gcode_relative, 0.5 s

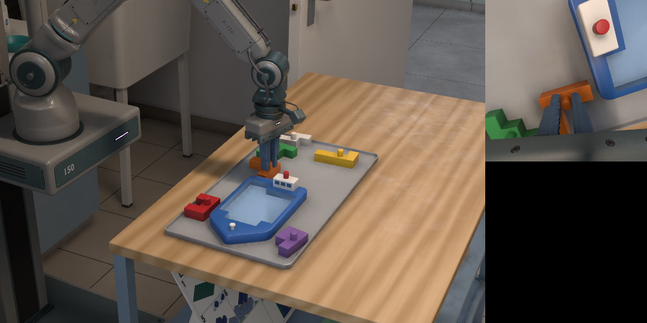R 568 150 39, 1 0 -100, -26 -97 0, 14. Base. Camera 1289 -1291 885, -43 78 -46, 88 48 0

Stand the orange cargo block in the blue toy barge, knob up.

G91 G1 X0.1 Y0.2 Z17.4 A0.0 B0.0 C0.0 S0.3
